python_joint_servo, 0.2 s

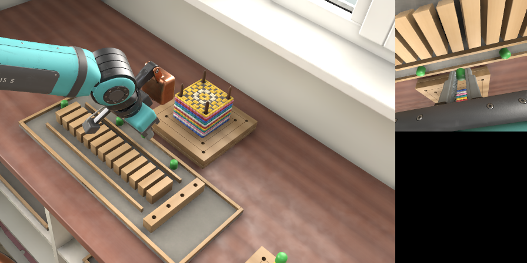R joints 28 -11 124 12 44 -26, 558 -227 859, 42 -7 -90, 15 99 0, 17. Camera -34 -667 1593, 64 33 -70, 55 -83 11
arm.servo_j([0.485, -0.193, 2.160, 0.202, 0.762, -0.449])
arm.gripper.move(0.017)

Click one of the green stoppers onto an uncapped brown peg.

arm.servo_j([0.493, -0.195, 2.093, 0.192, 0.833, -0.438])
arm.gripper.move(0.000)
